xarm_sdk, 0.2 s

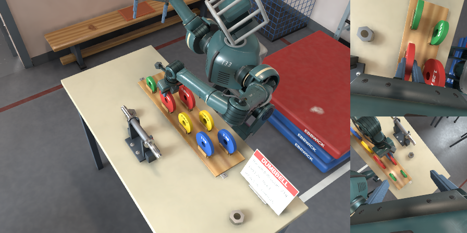R 363 -192 401, 38 28 -88, 86 -46 23, 110. L 388 -18 112, -1 -33 -94, -100 0 1, 16. Base. Camera 937 891 1199, -35 -54 -76, -84 54 0
right.set_servo_cartesian([362.8, -192.4, 401.2, 165.5, -24.8, 68.0])
right.set_gripper_position(850)
left.set_servo_cartesian([387.8, -18.4, 112.4, 179.4, -19.6, -89.7])
left.set_gripper_position(123)
base.move(0.0, 0.0, 0.0)

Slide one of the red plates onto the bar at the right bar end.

right.set_servo_cartesian([362.0, -192.0, 401.7, 165.5, -24.8, 68.0])
left.set_servo_cartesian([390.5, -14.3, 147.7, 179.8, -19.1, -87.5])
left.set_gripper_position(3)
base.move(-0.2, 0.2, 0.0)
